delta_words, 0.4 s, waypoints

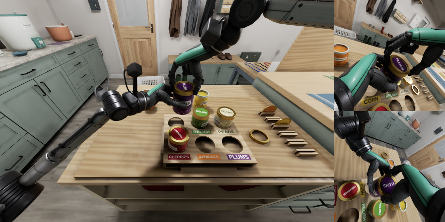R 58 188 329, 3 100 3, -78 0 63, 66, tips 15 6 124, 24 86 125, 7 87 125, -10 41 56, -22 41 52. L 55 234 327, 93 37 1, 0 2 -100, 65, tips 15 -10 125, 20 -90 125, 4 -90 125, -13 -89 122, -28 -85 109. Base. Head 0 30. Camera 434, 0 67 75, 100 0 0

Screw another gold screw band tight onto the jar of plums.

R left 2 up 1 tipaway 1 cw 46 tipleft 2 close 14t501516499i499492500m500493499r500502499l500501499 L right 0 tipaway 0 close 15t503468494i500518499m500510499r500504500l500501500 B500500500
